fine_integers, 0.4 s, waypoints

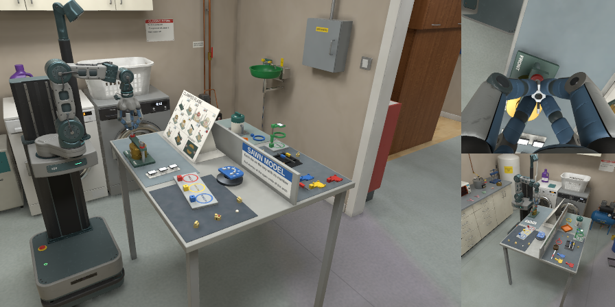R 201 371 1035, 0 1 -100, 42 91 1, 14, tips 0 -15 157, 16 0 157, 0 18 157, -17 0 157. Base. Camera 1819 -76 1667, -75 50 -44, 54 84 3
20094,37107,103533,-6727,-30624,-170,1392,0,-1481,15694,1566,0,15677,0,1811,15694,-1721,0,15674,0,0,0

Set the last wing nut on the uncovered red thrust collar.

20303,36965,102748,-6746,-30686,-100,0,-100,-865,15434,649,200,15214,-200,531,15124,-530,200,15094,2,0,-1
